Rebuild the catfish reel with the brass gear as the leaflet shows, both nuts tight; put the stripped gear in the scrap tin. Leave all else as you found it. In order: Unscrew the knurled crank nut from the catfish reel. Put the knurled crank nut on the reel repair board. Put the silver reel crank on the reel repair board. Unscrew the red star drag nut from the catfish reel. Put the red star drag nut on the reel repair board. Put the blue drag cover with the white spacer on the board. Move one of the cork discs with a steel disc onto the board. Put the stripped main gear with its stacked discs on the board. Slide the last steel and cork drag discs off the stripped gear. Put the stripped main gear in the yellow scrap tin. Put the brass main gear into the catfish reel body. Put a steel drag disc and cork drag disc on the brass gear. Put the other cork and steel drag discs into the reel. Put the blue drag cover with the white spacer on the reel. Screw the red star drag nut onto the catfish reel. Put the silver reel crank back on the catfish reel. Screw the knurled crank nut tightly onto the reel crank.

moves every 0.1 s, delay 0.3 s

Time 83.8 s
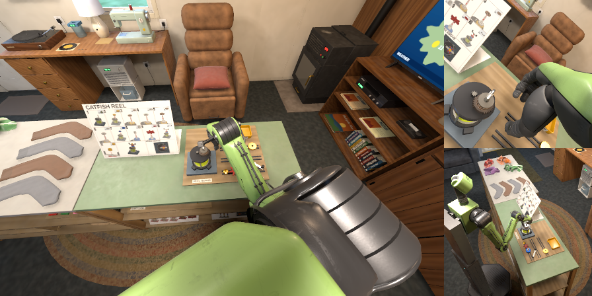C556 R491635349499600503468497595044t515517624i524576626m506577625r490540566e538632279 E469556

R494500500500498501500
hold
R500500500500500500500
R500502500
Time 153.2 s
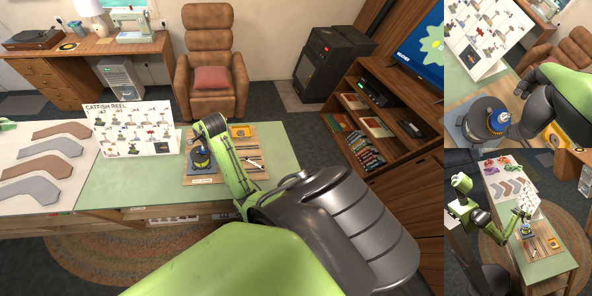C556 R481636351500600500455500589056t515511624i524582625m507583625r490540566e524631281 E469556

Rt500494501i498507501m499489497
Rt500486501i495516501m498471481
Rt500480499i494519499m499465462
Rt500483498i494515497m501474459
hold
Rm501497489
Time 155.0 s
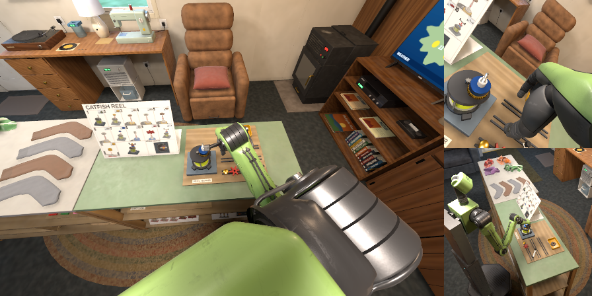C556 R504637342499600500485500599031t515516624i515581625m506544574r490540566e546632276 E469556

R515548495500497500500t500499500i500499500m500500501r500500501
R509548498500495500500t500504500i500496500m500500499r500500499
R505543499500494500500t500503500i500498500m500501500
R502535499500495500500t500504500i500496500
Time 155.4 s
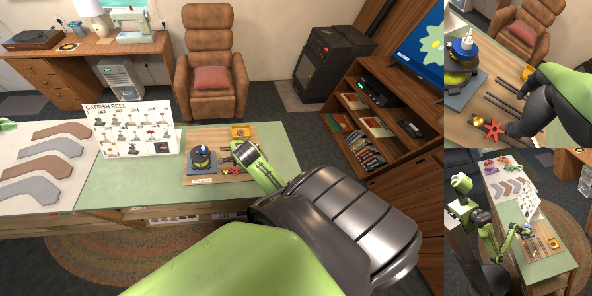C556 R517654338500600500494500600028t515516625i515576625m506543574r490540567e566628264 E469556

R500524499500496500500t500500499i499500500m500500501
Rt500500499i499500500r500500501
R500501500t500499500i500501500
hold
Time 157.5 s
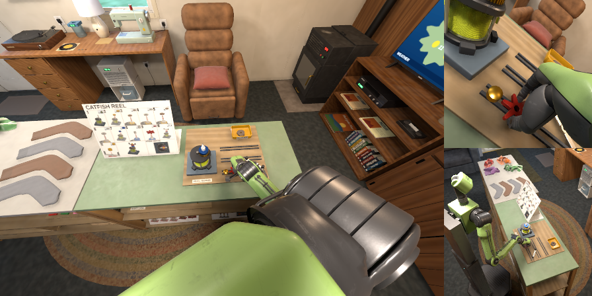C556 R519683337500600500481500598012t515527624i515565625m506543572r490540564e568628254 E469556

Rm500500497r500500497
R500499500
R500496500m500500497r500501497
R500488500500501500500
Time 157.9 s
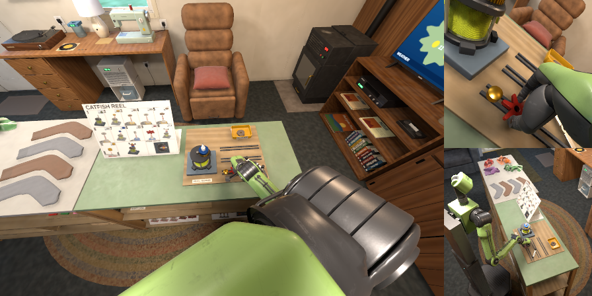C556 R519683337500600500481500598012t515527624i515565625m506544569r490540561e568628254 E469556

R500479500500503500500m500500497r500501498
R499469500500504500500
R498461500500505500500m500501498r500501499
R496454501500506500500
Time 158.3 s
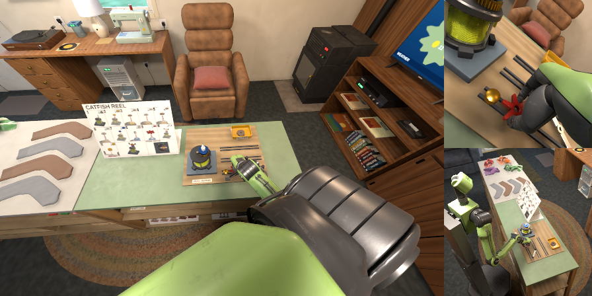C556 R519679337500600500483500598012t515527624i515565625m507544565r490541557e568628254 E469556

R493451502500506500500
R489450504500505499500
R484452506
R474458509500497500500
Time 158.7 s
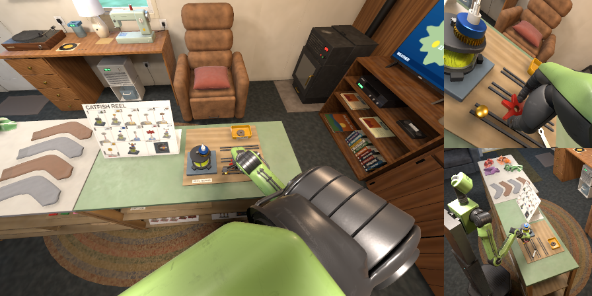C556 R518661338500600500491500600013t515527624i515565625m507544563r490542556e570627258 E469556

R466465511500491500500
R460475514499487500500
R456485515499484500500
R455494515500483500500
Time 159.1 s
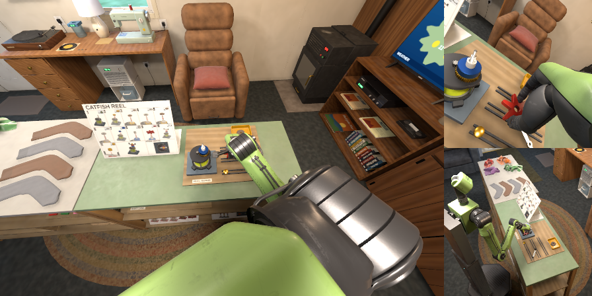C556 R509641341499600501490499600013t515527624i515565625m507545563r490542556e559630269 E469556

R457499515500484500500
R463501512500487500500
R472502509501490501500
R484502505
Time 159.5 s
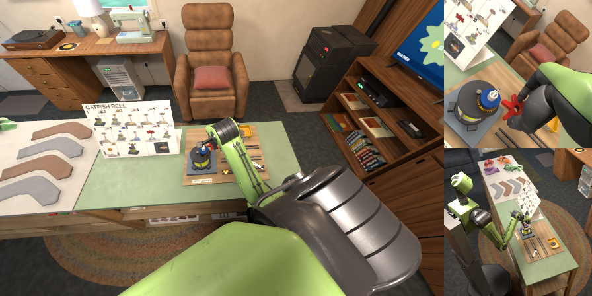C556 R491636348500600500467500594013t515527624i515565625m507545563r490542556e536632278 E469556

hold
R500500499500500500500
hold
hold
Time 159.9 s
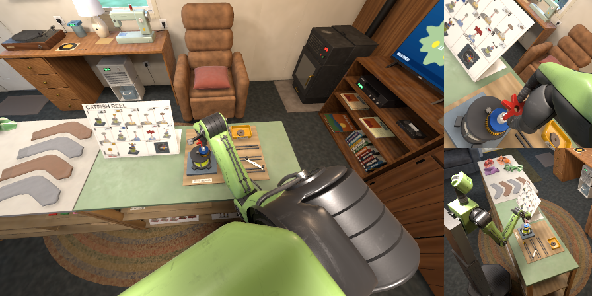C556 R481636352500600500456500590013t515527624i515565625m507545563r490542556e525631281 E469556

R500502499
R501504498
R501507498
R500509499
R500510500
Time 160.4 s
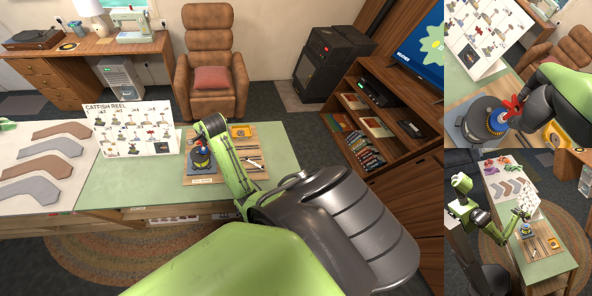C556 R481637351500600500456500590013t515527624i515565625m507545563r490542556e525631281 E469556

R499510500500500500500
R500510500
R500510500
hold
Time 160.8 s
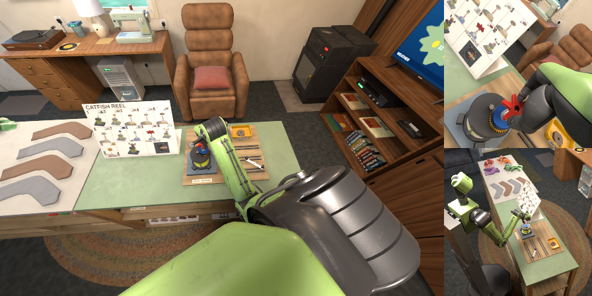C556 R481641351500600500456500590013t515527624i515565625m507545563r490542556e526632278 E469556

R500502499
hold
hold
R501499498t501512497i502488497r500501499
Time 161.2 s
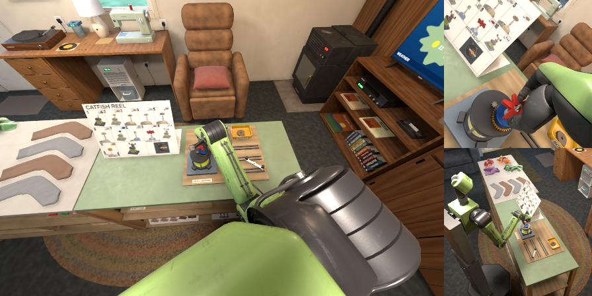C556 R481644351500600500456500590012t515528624i515566625m507545563r490542556e527632277 E469556

R501499497t500504499i500496499r500501500
R502499497t500499500i500500499r500499500
R502499496i500499500r500499501
R502499495t500497500i500499500
R503500496
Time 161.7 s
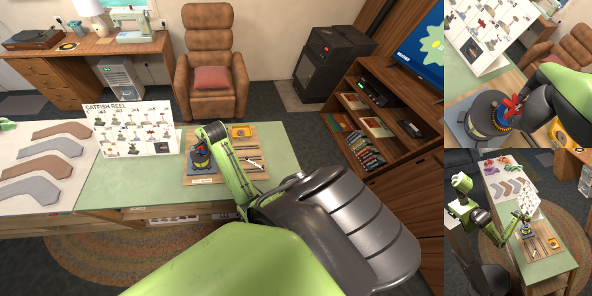C556 R481644350500600500456500590013t515529624i515568625m507545563r490543556e527632276 E469556

R508500497500502500500t500492500i501501499m500500502r500500501
R514499497500505500500t500495500m500499505r500499504
R517498494500505500500t499487500i501506499m500499507r500499505
R517499490500504500500t500494500i501501499m500499507r500499506
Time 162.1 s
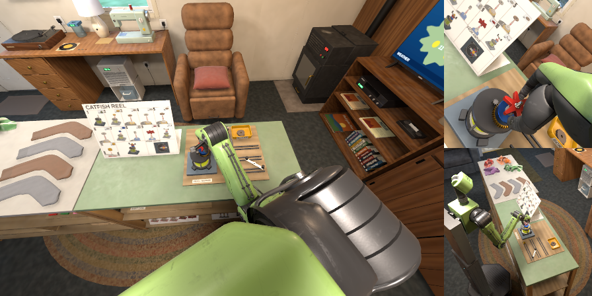C556 R482644349500600500456500590019t515526624i514574626m507545563r490542557e528633275 E469556

R514499486t500490500i501506499m500500505r500499505
R510500483i500504499m500500504r500499504
R504500483500498500500
R499500484500496500500i500499500
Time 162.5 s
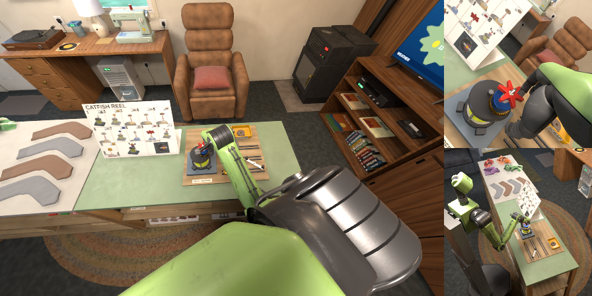C556 R488644346499600500462500593033t515515624i515583625m507543571r490541563e533633273 E469556

R493500486499495500500i501497501
R489500489499493500500i502496501
R486500494500493500500i502496501
R484500498500493500500i502498501
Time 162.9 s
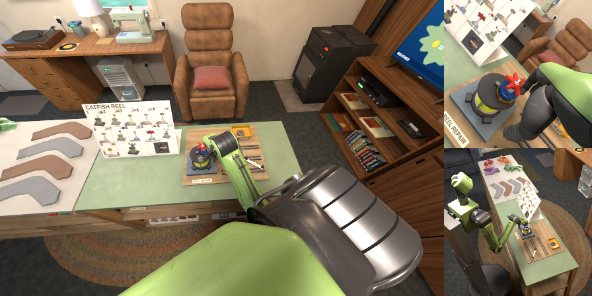C556 R489644339499600500459500591042t515510624i514589624m507543574r490540566e536634267 E469556

R483500504500495500500
R485500509500496500500
R488500512500498500500
R492500514500501500500i500503500
